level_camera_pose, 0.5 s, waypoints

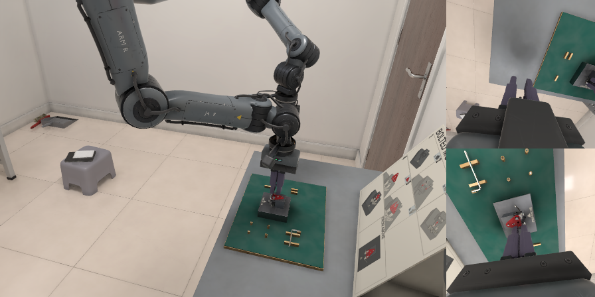R 165 559 778, 0 100 0, -94 0 33, 6. L 203 507 986, 0 100 0, -22 0 -98, 20. Base. Camera 629, 2 49 87, 100 -3 0
R541640444500600500406500533006 L551627496500600500478500402020 B500500500

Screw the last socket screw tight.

R542640444500600500408500540021
